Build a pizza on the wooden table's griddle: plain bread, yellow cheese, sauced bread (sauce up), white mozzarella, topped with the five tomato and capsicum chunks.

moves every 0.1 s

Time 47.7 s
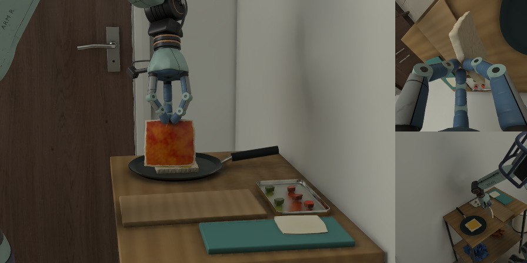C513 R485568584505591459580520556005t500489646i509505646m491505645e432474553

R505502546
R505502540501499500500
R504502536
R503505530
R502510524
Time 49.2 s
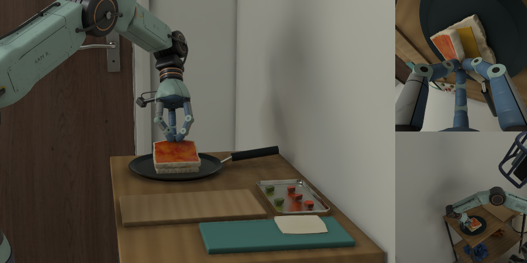C513 R485592632508583445580528553005t500489646i509505646m491505645e442514594

R499512504t500498500i500500499m499501500
R500507501t500495501i504502500m496503501
R500502501t500482501i516509501m484510501
R500498502t500493501i507504501m493504501
R500496506502500500500t500486500i514508500m486508500
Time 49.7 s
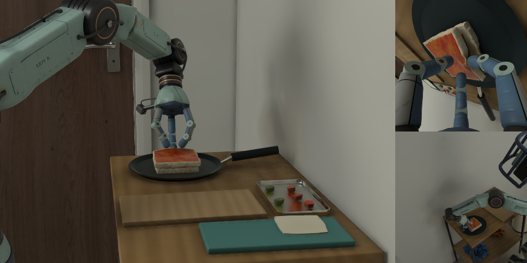C513 R485595634508583444580528553028t500477647i519511647m481511646e442517596

R499495508504500501500t500480500i518511500m482511500
R499497505t500481500
hold
hold
hold
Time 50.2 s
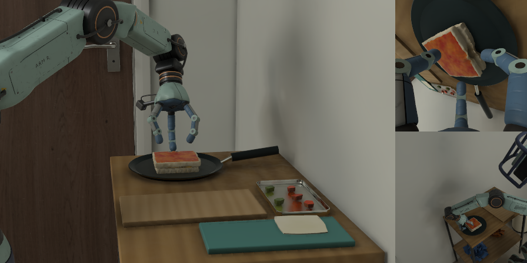C513 R485594636507585447580527554068t500457647i536521647m464521646e441517596

R503488496501500500500m499500500
R507477490
R514478476502500500500
R521487464503500500500
R526494457503501500500
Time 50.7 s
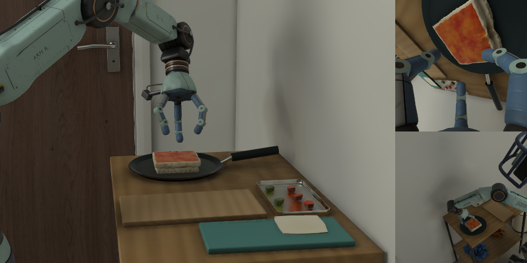C513 R491586626508586450580525555069t500457647i537522647m463521646e443506587

R528498455503501501500
R527499455504501501500
R527499455504501500500
R527499455503500500500
R527500456503500500500
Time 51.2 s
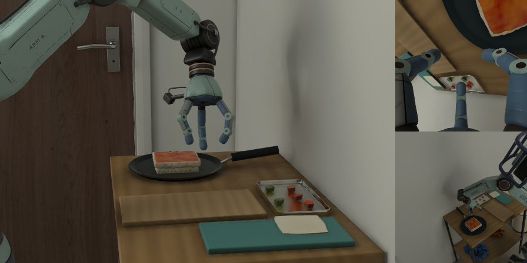C513 R504586604506589456581522555069t500457647i537522647m463521646e449495571

R528500455504501500500
R527500455504501500500
R527499455503501500500
R527499455503500501500
R527499456503500501500
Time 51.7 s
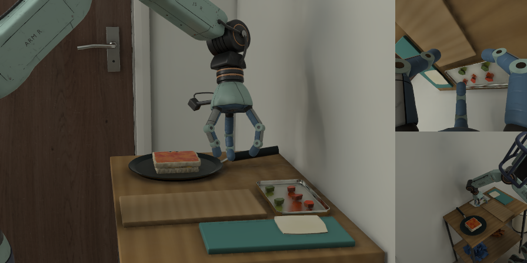C513 R519586580505592462581519555069t500457647i537522647m463521646e453491557

R527500455504501500500
R527500455504501500500
R527500455503501500500
R528501455503501500500
R526502457503500500500
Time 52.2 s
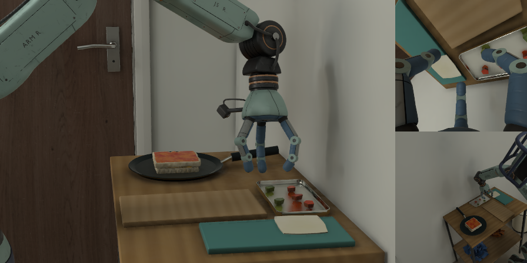C513 R536586553503595469582515555069t500457647i537522647m463521646e459492546

R527503455503500500500
R526505457503501500500
R521506465503501500500
R514505476
R507502487501500499500
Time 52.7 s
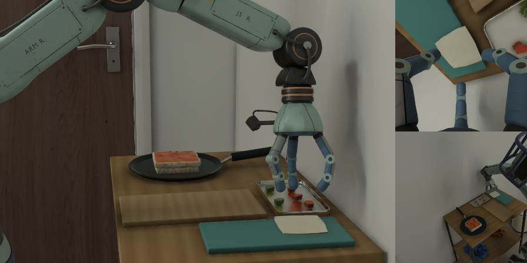C513 R547588533502597474582513555069t500457647i537522647m463521646e467498537

R502501496
hold
hold
R500508499501499500500
R500517498502499500500
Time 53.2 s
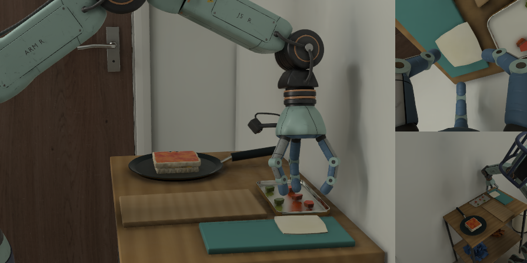C513 R549590531503597476582512556069t500457647i537522647m463521646e467499536

R500523497502500500500
R500524498
R500520499499499500500
R499515500497499500500
R499509500
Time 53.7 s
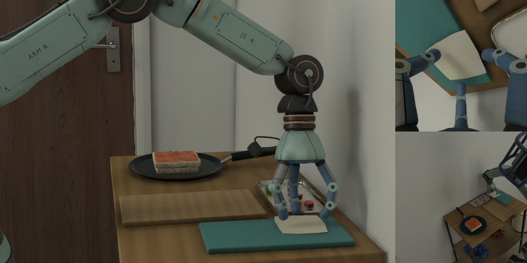C513 R549601530503597475582512557069t500457647i537522647m463521646e470503536

R500505499t500501500i499499500m501500500
R500503497t500504499i496497499m504498499
R500501496t500504500i496498500m504498500
R500498499t500503500i496498500m504498500
R501496501t500504500i497498500m503498500
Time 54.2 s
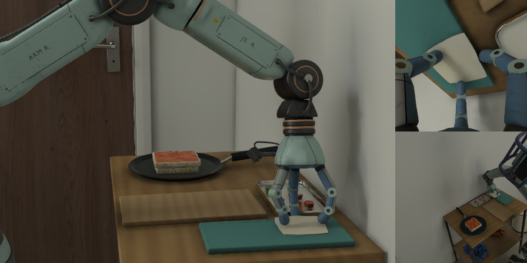C513 R548602529503597475582512557062t500461647i534520646m467520646e470503536

R501494500i497498500m503498500
R500494498t500503499i496498499m503498499
R500494496t500504500i496498500m503498500
R500495495t500502500
R500496496t500502500i498499500m502499500
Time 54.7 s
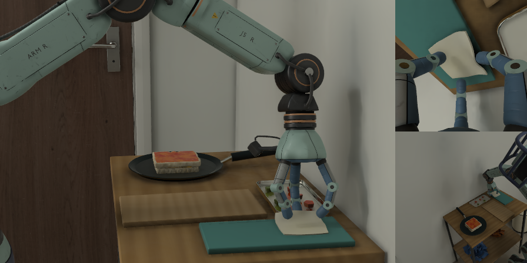C513 R549599528503597475582512557051t500466646i529517646m471517646e470502535

R500496497t500504500i496498500m503498500
Ri496498500
R501498499t500504500i496498500m503498500
Rt500504500i496498500m508496500
R500500500t500504500i496498500m503498500
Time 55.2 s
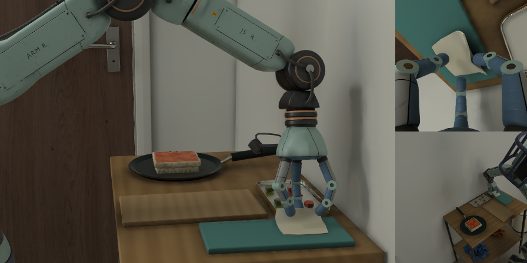C513 R549598527503597475582512557041t500471646i524514646m475514646e469501535

Rt500504500i496498500m503498500
R500500501t500504500i496498500m503498500
Rt500499500i500499500m501500500
Rt500502499i497498499m503498499
Rt500502500i499499500m502499500
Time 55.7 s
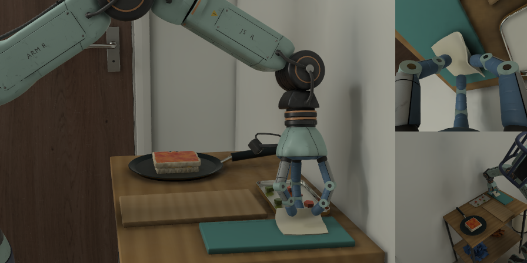C513 R549598528503597475582512557033t500475646i521512646m479512646e469501535

Ri497498499m502499500
Rt500501500m501499500
Rt500499501i501501501m499501501
Rt500502500i498499500m502499500
R500501500t500503501i498499501m503498501
R500501501t500502499i497498499m503498499
R500501502t500502499i497498499m503498499
